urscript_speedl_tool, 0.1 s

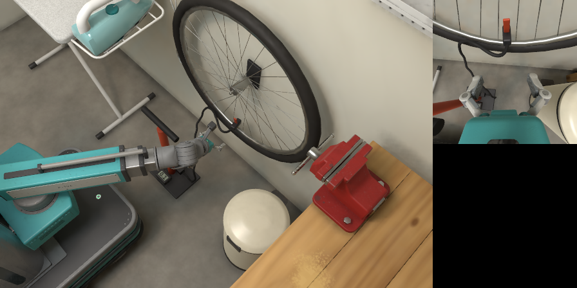R -17 1378 740, 48 62 62, 79 0 -62, 70. Camera 1880, -1 89 46, 100 1 0

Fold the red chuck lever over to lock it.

halt
